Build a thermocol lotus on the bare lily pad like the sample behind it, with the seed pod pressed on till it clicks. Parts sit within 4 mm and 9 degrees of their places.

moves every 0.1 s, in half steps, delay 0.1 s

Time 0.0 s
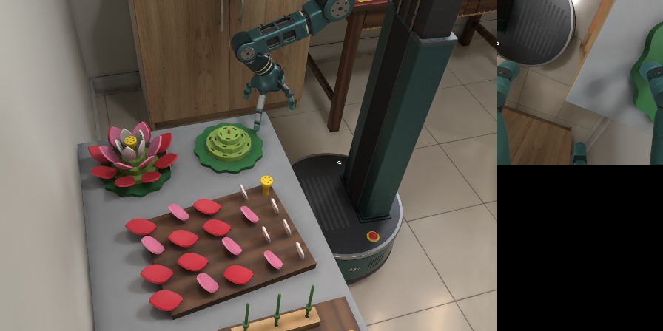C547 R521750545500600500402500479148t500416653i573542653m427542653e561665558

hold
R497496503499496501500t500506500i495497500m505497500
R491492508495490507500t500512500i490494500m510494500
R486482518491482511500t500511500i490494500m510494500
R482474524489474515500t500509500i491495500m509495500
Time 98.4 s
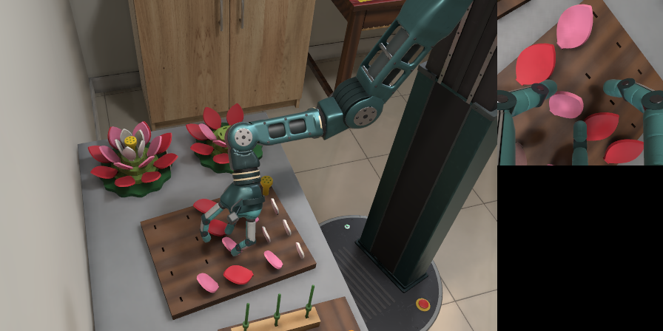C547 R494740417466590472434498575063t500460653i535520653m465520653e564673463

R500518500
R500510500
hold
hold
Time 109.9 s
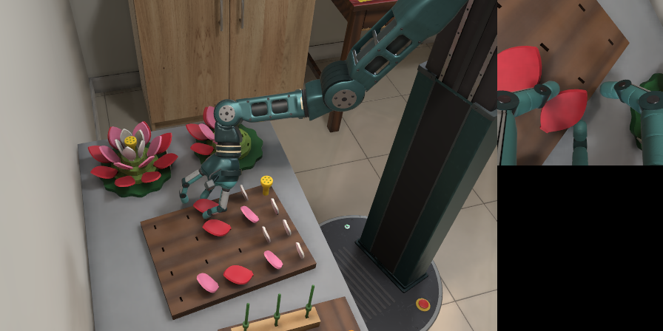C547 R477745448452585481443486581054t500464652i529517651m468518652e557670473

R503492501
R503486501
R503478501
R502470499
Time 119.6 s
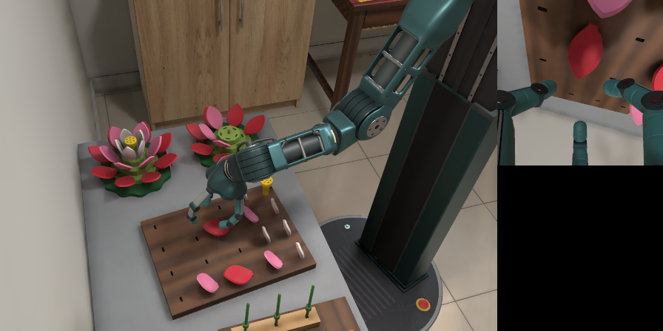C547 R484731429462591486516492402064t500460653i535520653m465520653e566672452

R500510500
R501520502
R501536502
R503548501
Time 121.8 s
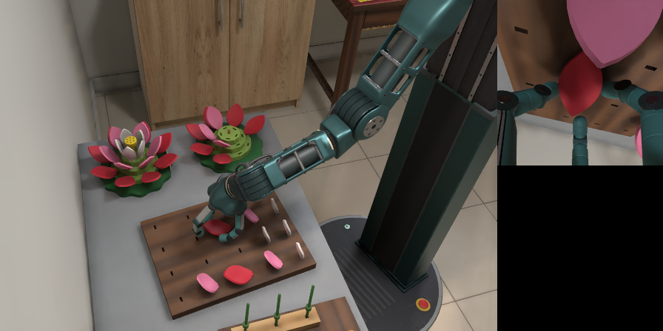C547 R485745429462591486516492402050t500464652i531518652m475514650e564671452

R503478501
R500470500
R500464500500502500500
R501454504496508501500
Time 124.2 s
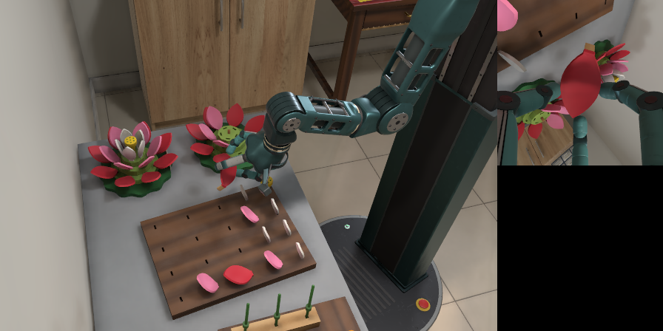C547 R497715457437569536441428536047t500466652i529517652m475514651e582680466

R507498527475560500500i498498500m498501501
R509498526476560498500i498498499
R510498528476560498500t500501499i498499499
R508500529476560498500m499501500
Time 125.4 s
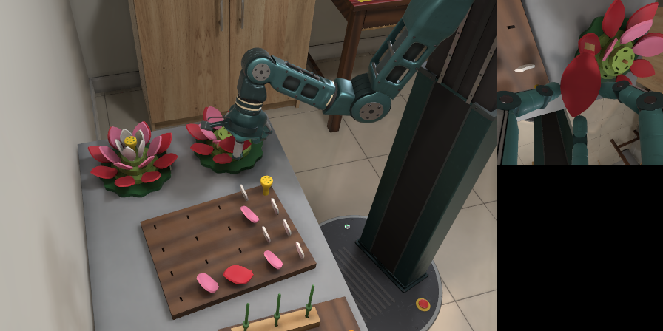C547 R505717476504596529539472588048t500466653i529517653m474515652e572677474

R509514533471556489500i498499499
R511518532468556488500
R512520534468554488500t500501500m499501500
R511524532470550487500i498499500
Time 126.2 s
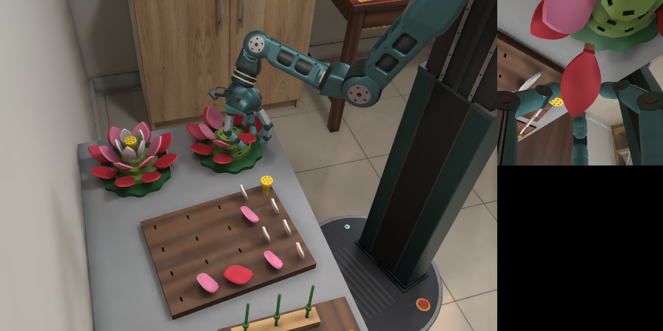C547 R510727488524593471589490544050t500465652i530517653m473516652e572676486

R503546509492514496500
R503538503i499499500
R500524500
R500512500
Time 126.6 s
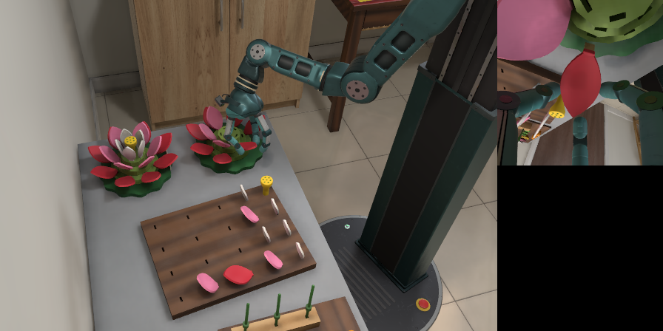C547 R511736489523590463593491536051t500465652i530517653m473516652e572676487

hold
hold
hold
R501506497503502501500
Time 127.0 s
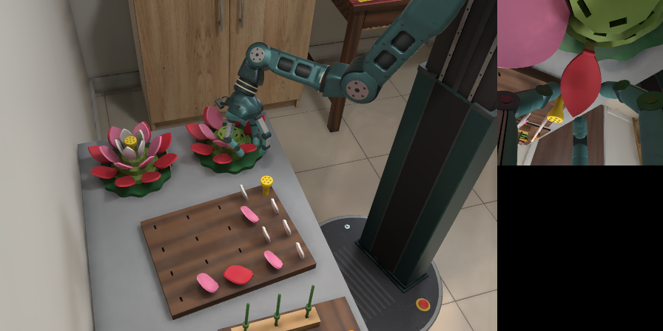C547 R510737490523590464593491536051t500465652i530517653m473516652e572676487

R499512496505506502500
R499512498
R500508500
R501506502
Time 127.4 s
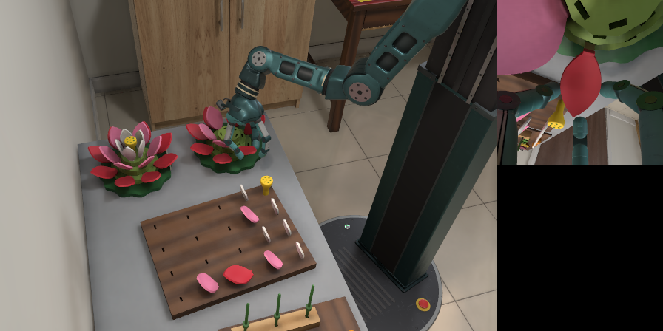C547 R510739489521591465594491533051t500465652i530518653m473516652e573676486

R501504502
R500504500
R499504498
R497502497
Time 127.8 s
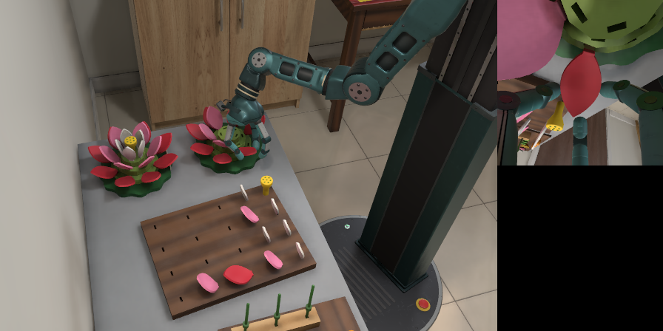C547 R510740489521591465594491533051t500465652i530518653m473516652e573676486

R497502499
R500502500
R501504502
hold
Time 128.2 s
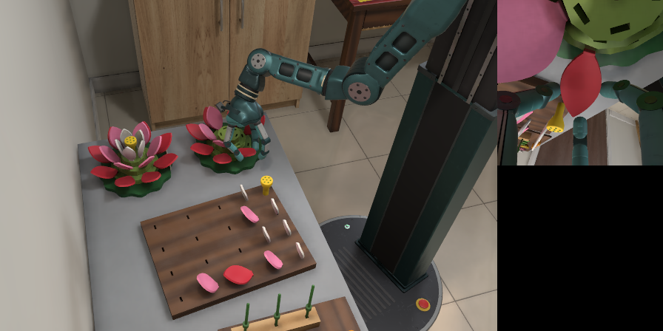C547 R510741489521591465594491533051t500465652i530518653m473516652e573676486

hold
hold
R500504500
R502510499
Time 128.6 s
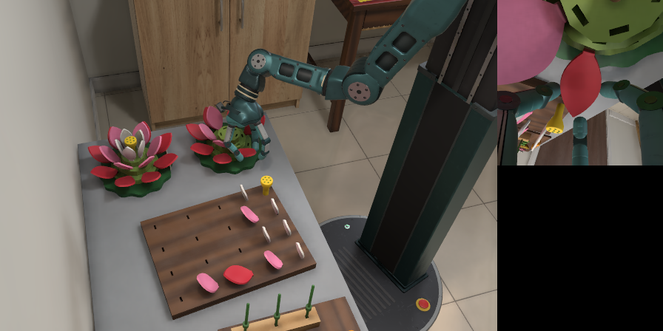C547 R510741489521591465594491533051t500465652i530518653m473516652e573676486

R500510500
R500508500
R500504500
hold
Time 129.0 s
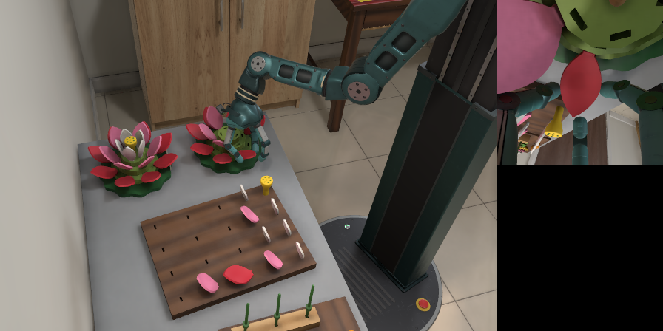C547 R510743489521591465594491533051t500465652i530518653m473516652e573676486

hold
R500502500t500501500
Rt500501500i499500500
R500498500t500499500i501501500m499501500
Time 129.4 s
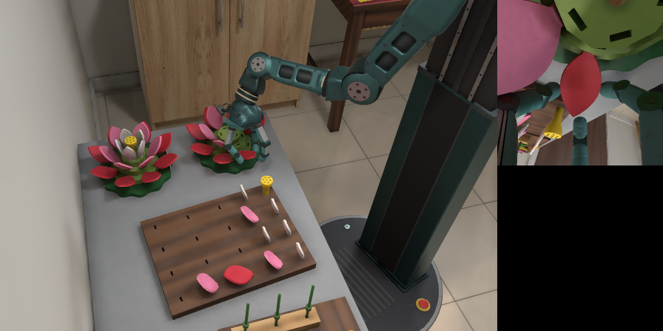C547 R510744489521591465594491533051t500465653i530518653m473516652e573676486

R500494500t500498500i502501500m498501500
R500484500t500497500i502501500m497502500
R499472498500498500500t500497500i503502500m497502500
R497460486501492504500t500496500i503502500m497502500
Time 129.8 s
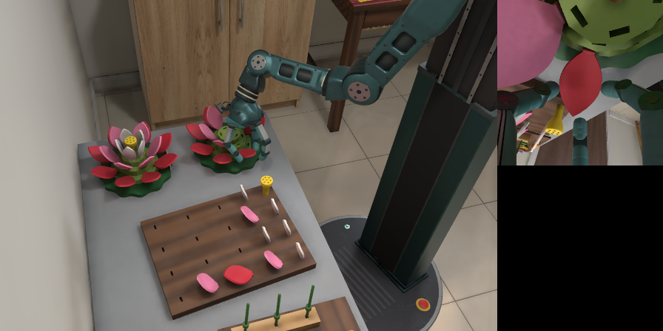C547 R510740489521591465594491534057t500462653i533519653m470517652e573676486

R492452471501484510500t500498500m496502501
R485450444504472518500
R478454419507458525500i500500499
R475464405509450531500
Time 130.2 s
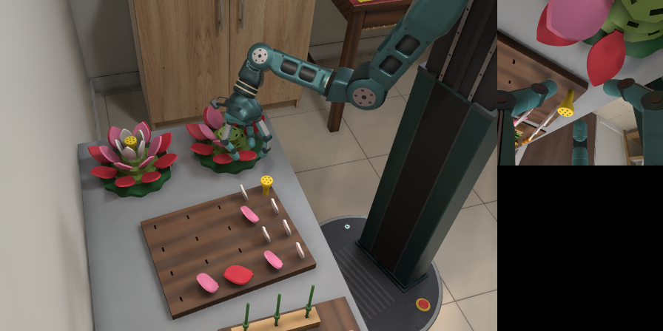C547 R507730478515595473585501553063t500460653i535520653m467519653e575678481

R474472401509450531500
R472476404507450532500
R472480404507448532500
R472484404508448533500
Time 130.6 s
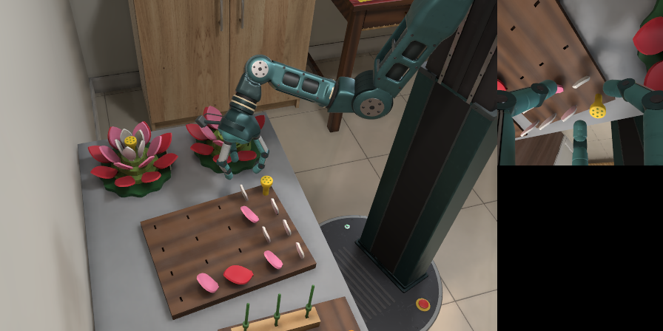C547 R500724457500599483556514582062t500460653i534520652m466519653e575678475

R472486404508448533500
R474488403508448533500
R474490403509450533500
R473494406509450531500
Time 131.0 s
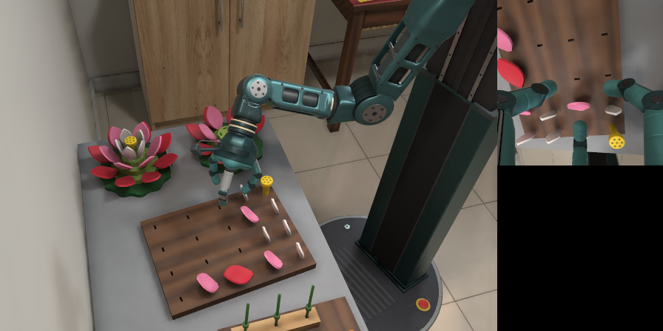C547 R494722435481597487516516597062t500460653i535520652m466519653e572677469

R473496406507448532500
R474500407507448532500
R474504407508448533500
R475506411507452532500
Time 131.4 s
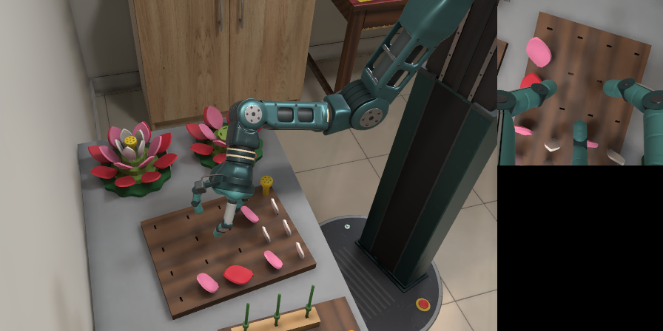C547 R488722414464592482473508596062t500460653i535520652m466519653e566674462

R478510419507456527500
R480514431507460525500
R483516440505466521500
R488520453503474516500
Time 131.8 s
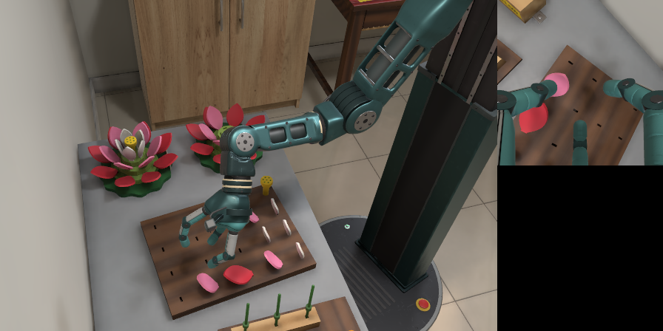C547 R483724398454585474445495584062t500460653i535520652m466519653e560670455

R492524467502480512500
R495522480501488508500
R497518492
R499508498
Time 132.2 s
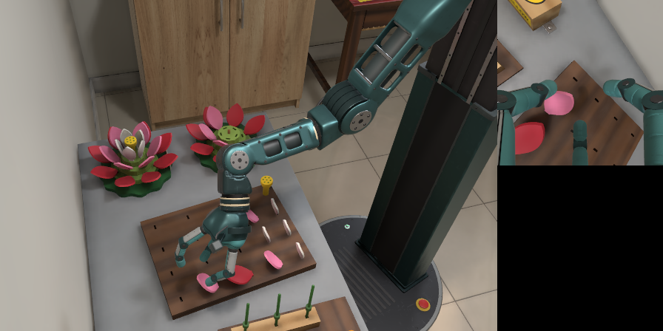C547 R481729393451582471438491578062t500460653i535520652m466519653e557667452

R500502500500500500500
hold
hold
R501510502
R501520502
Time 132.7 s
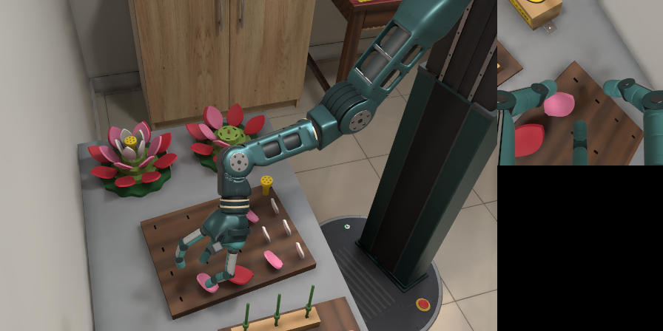C547 R481730393451582471438491578062t500460653i535520652m466519653e557667452

R501532502
R500540500
R500540500
R502534499
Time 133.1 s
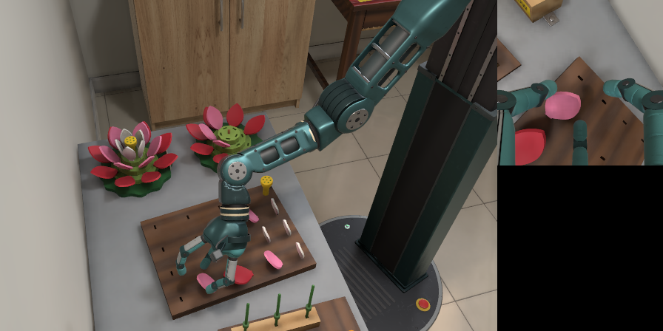C547 R481738393451582471438491578062t500460653i535520652m466519653e554665450

R503526501
R501516502
hold
hold
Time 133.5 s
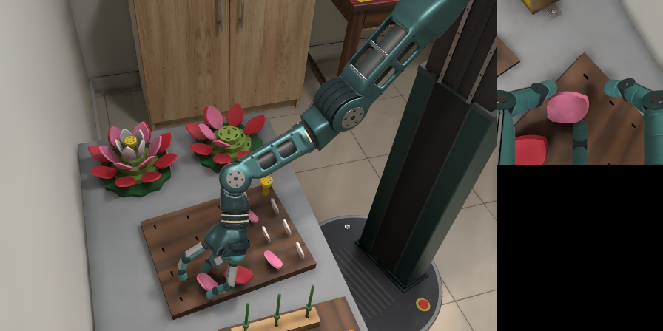C547 R482742393451582471438491578062t500460653i535520652m466519653e552663449

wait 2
Rt500506500i496498500m505497500
hold
Ri496498500
Rt500502499i499500500m502499499
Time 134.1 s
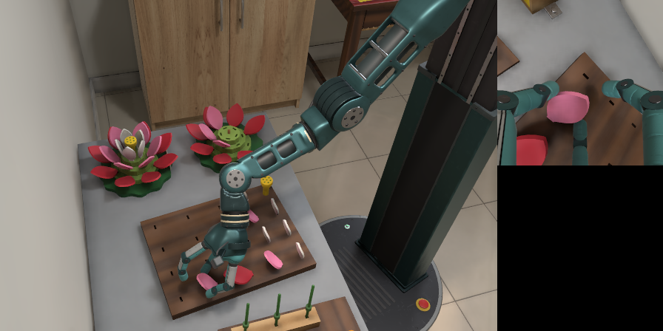C547 R482742393451582471438491578056t500464653i532518652m468518653e552663449

Rt500505499i496498499m507496498
Rt500507498i494497498m509495497
R502500499499498503500
R504500501496498508500t500507498i496498499m509495497
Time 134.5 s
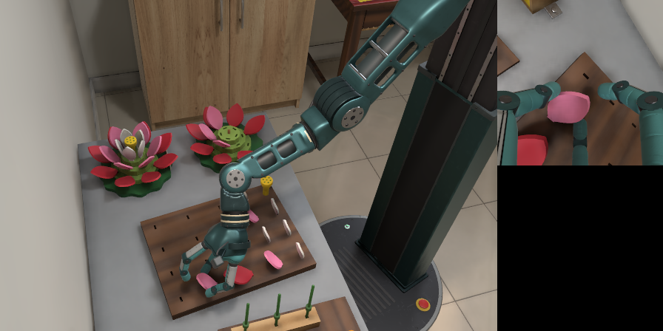C547 R482742393451582470437491577050t500465653i526515651m470517652e552663450

R504498501496500508500m508495498
R503494501
R502488499
R500482500
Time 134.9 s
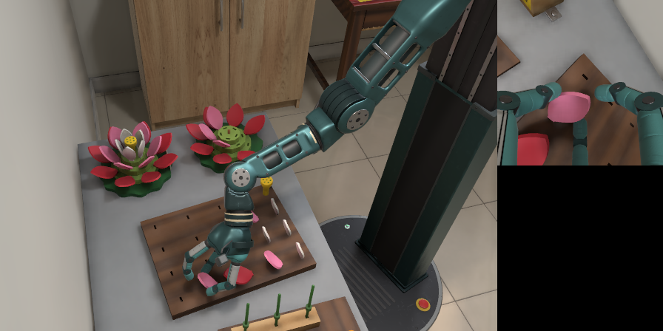C547 R482741393448580469438490578047t500466652i525514650m471517652e556666451

R500474500
R500466500
R503458508500504500500
R503452520500510500500
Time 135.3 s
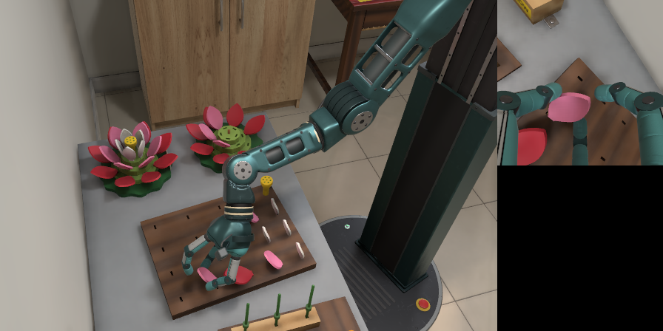C547 R482733394448580469439490578046t500467652i525514650m472516652e559669453

R507452544500522500500
R511452573500536500500t500504499i501500500m505497498
R515458597500548500500i501501501m504497499
R515464609500556500500t500503500i502501501m504498499
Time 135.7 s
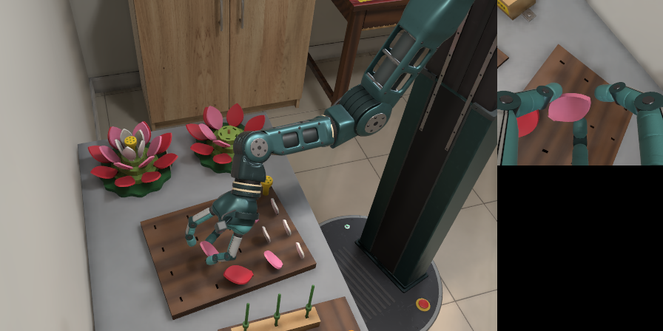C547 R485723409442580483460490591046t500467652i525514651m472516652e572676461

R515472616500560500500t500503499
R517478619500562500500m503498499
R515484620500562500500t500502499i502501500m502499499
R515488620501562502500t500501500
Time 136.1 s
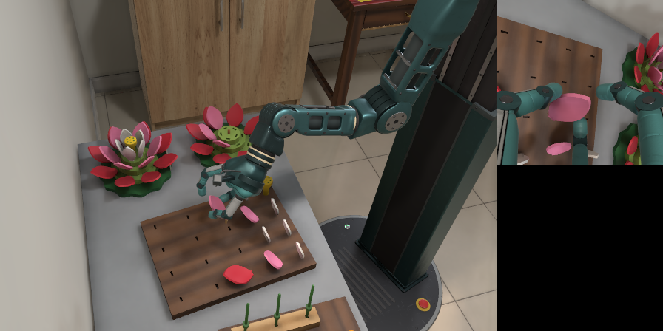C547 R488718436441580510504491599047t500467652i527515651m472516652e585680468

R515490622503562501500t500502500i501500500m503498499
R513492622502562499500t500504499i498499499m505497498
R513496622500564500500i497498499m506496498
R513498621502564499500t500506498i496498499m507496498
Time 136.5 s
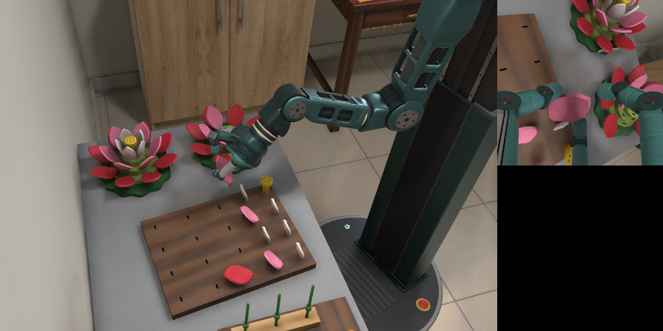C547 R492716463452580535549491587047t500467652i526515651m472516652e591681471

R512500623502562499500
R512504623502562499500t500505499m506496499
R512508623502562499500i500500501m505497499
R512510623502562499500t500503500i502501501m504497499
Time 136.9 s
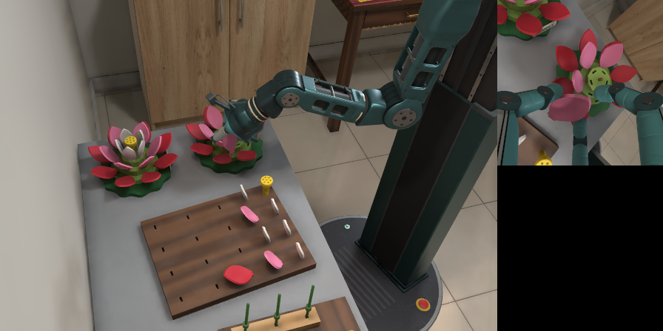C547 R496717491474581553583490555044t500468652i524514650m472516652e590681472

R511512621502560499500t500502500i503502501m503498499
R511516617502556499500t500501500i503502501m502498500
R509522605502550499500m501499500
R506526589502544499500i502501501
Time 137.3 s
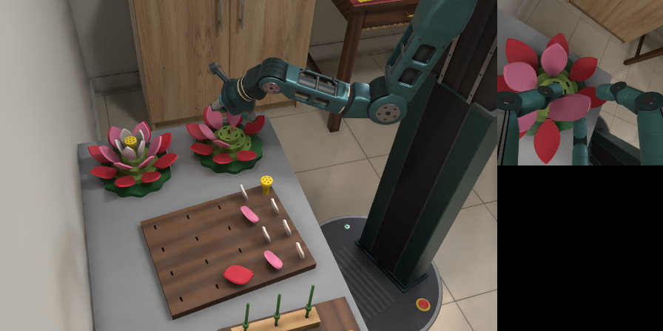C547 R499720516499581559598490515047t500467652i527516652m472516653e582680475

R504530566502534499500i502501500
R503536544502520499500t500501499m501499499
R501536521502510499500t500501500
R501528508
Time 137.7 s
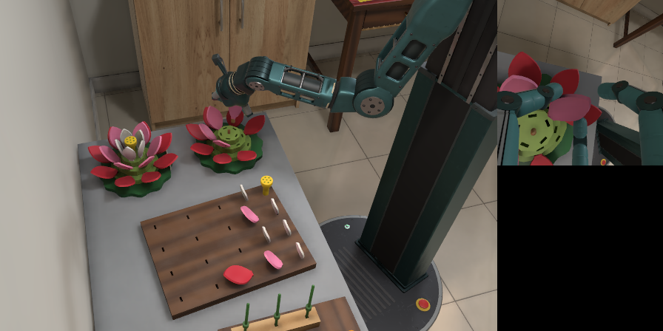C547 R500728527510580559599489497049t500467652i529516652m471517652e576678478

R500516500t500502500i499500500m503498499
R502506499t500503499i498499500m504497499
Rm504497499
Ri499500500m503498499
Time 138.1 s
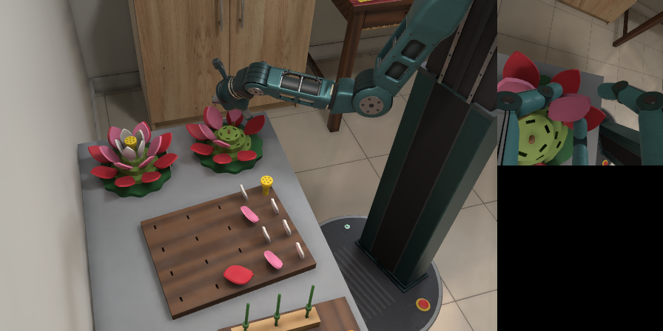C547 R501730527510580559599489497048t500467652i527516652m472516652e576678478

Rt500502500i501500500m502498500
R498502501497500499500
R498508501496502495500t500501500m502499500
R498510501496502495500i501501500
R496510501
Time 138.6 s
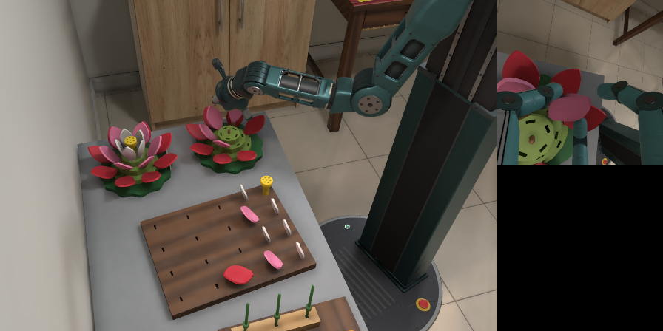C547 R500731527513581557599487496049t500467653i528516652m471517653e575678479

R498510501
R500508500
R501506497
R501506497
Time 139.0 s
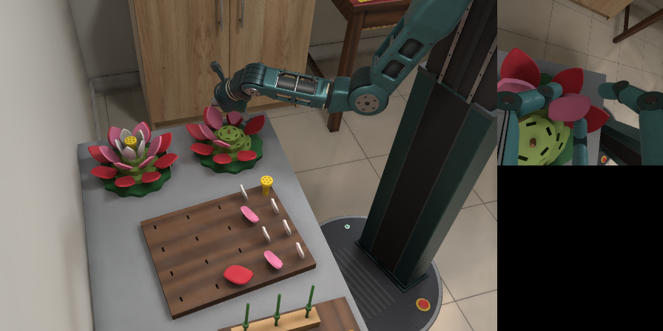C547 R500733527513581557599487496050t500467653i529517652m471517653e574678479

R499506498
hold
R498500501
hold
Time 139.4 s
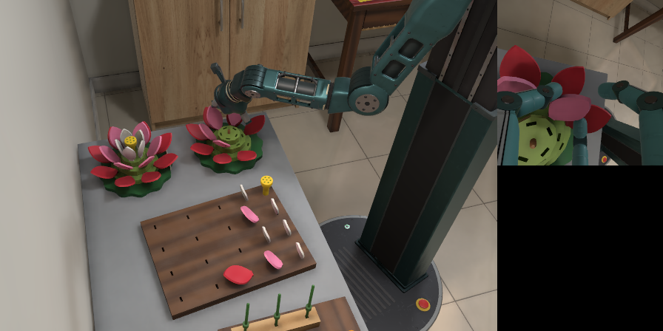C547 R500734527513581557599487496050t500467653i529517652m471517653e574678479

hold
R500506500497502499500
R501510502495504498500
R501510502
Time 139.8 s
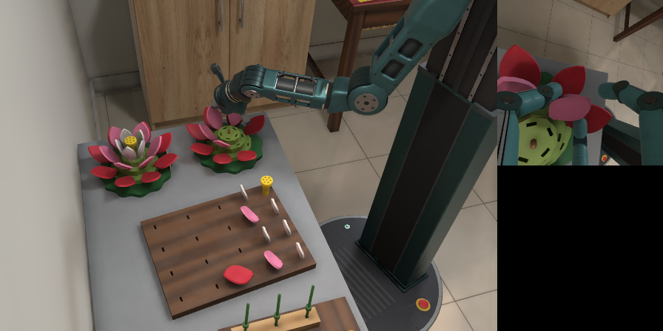C547 R500735527514582555599486495050t500467653i529517652m471517653e573677479

R500508500
hold
hold
R500500500
hold
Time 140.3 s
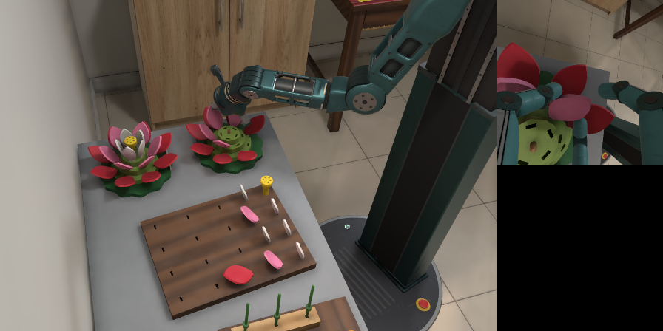C547 R500736527515582555599486495050t500467653i529517652m471517653e573677479

Rm501499499
Rt500501500m501500500
R500502500t500499500m499500500
R500500500t500498500i501501500
R500494500t500497500i502501500m498501500
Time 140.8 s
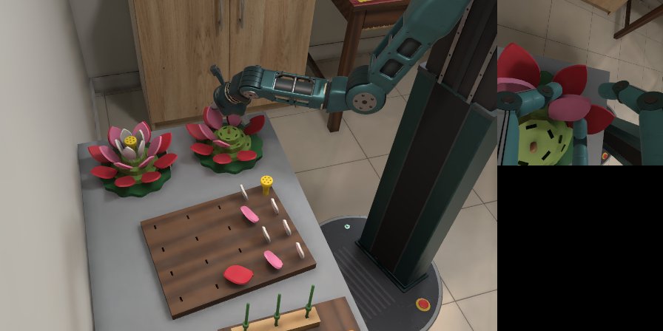C547 R500736527515582555599486495051t500466653i529517652m470517653e573677479

R500482500t500497500i503502500m498501500
R501474496t500496500i504502500m496502500
R501464478499490498500
R499460456499476496500
